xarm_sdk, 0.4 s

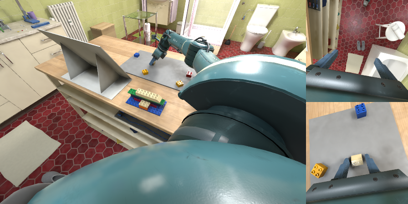R 581 -612 28, 50 14 -86, 27 -96 0, 48. L 611 238 317, 0 0 -100, -25 97 0, 110. Base. Head -48 49. Camera 81 -58 462, 44 -48 -76, -74 -67 0
right.set_servo_cartesian([581.0, -611.6, 28.0, 179.7, -31.0, 15.8])
right.set_gripper_position(368)
left.set_servo_cartesian([610.7, 238.5, 317.3, 180.0, 0.2, -165.2])
left.set_gripper_position(850)
base.move(0.0, 0.0, 0.0)
head.move(-48.0, 49.4)

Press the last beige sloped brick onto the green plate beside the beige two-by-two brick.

right.set_servo_cartesian([581.1, -611.4, 28.5, 179.7, -31.1, 15.8])
right.set_gripper_position(58)
base.move(0.1, 0.0, 0.0)
